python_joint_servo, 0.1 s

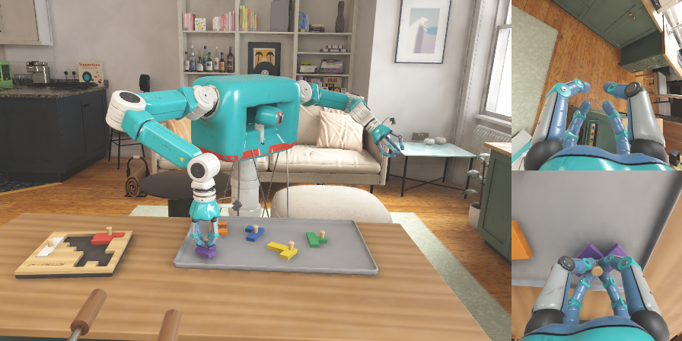R joints 37 91 -59 105 86 -64 112, 391 -517 38, 1 -1 -100, 6 -100 1, 7, tips 0 -11 121, 12 0 120, 0 9 120, -9 0 120. L joints 27 78 -32 133 -151 74 84, 498 371 178, 75 16 -65, 60 27 76, 30, tips 0 22 123, 22 0 123, 0 -21 123, -21 0 123. Torso joints 413. Base. Camera 1205 -1142 533, -68 68 -27, 71 71 2
right.servo_j([0.652, 1.591, -1.022, 1.830, 1.493, -1.115, 1.948])
right.gripper.move(0.007)
right.move_thumb(0.000, -0.011, 0.121)
right.move_index(0.012, 0.000, 0.120)
right.move_middle(0.000, 0.009, 0.120)
right.move_ring(-0.009, 0.000, 0.120)
left.servo_j([0.475, 1.354, -0.564, 2.323, -2.635, 1.288, 1.464])
left.gripper.move(0.030)
left.move_thumb(0.000, 0.022, 0.123)
left.move_index(0.022, 0.000, 0.123)
left.move_middle(0.000, -0.021, 0.123)
left.move_ring(-0.021, 0.000, 0.123)
torso.move(0.413)
base.move(0.000, 0.000, 0.000)

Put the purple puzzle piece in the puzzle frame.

right.servo_j([0.666, 1.623, -1.005, 1.856, 1.520, -1.139, 1.947])
right.gripper.move(0.000)
right.move_thumb(0.000, 0.001, 0.114)
right.move_index(-0.007, 0.000, 0.109)
right.move_middle(0.000, -0.006, 0.110)
right.move_ring(0.008, 0.000, 0.109)
left.servo_j([0.475, 1.354, -0.564, 2.324, -2.635, 1.288, 1.464])
